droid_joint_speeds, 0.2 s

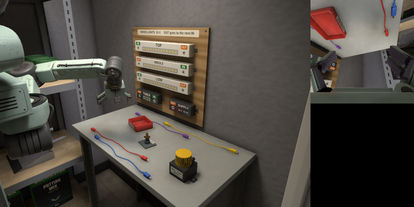R joints -76 105 75 126 -79 -105 -109, 654 178 953, 26 48 -84, -88 48 0, 120. Torso joints 609. Base. Camera 81 -638 1323, 68 64 -35, 68 -73 -2

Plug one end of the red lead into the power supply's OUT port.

[-0.25, 0.15, 0.20, 0.06, -0.15, 0.21, -0.40, 0.33, -0.001, 0.001, 0.006, 0.00]
